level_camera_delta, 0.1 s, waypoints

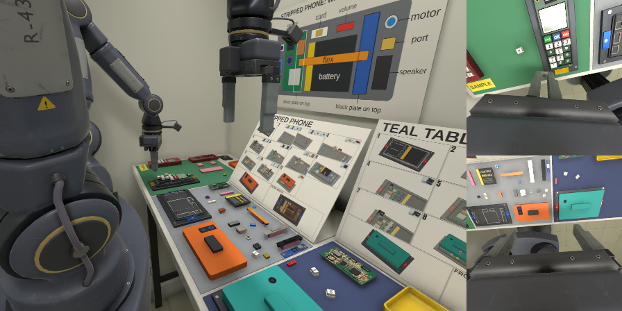R 23 53 413, 0 100 0, 50 0 -87, 110. L -281 284 826, 0 100 1, 18 1 -98, 12. Base. Camera 348, 1 28 96, 100 -3 0

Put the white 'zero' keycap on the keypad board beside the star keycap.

R501500500500500500500 L519507475499468499498 B500500500
